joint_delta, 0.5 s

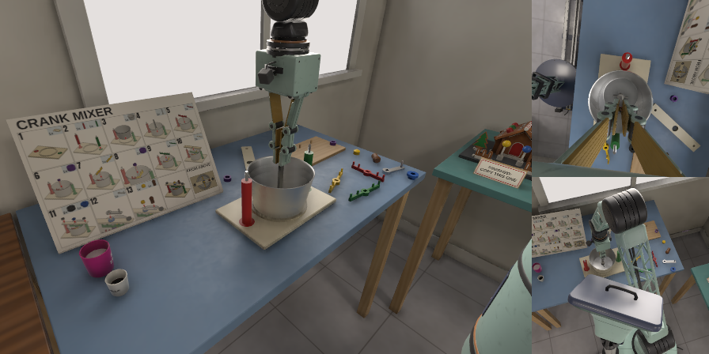R joints -28 31 124 -1 25 -81, 571 289 164, 0 -1 -100, 94 33 0, 7. Torso joints 150. Base. Camera -10 607 488, 78 -37 -51, -41 -91 3

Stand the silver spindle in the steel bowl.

R500502500500497500511
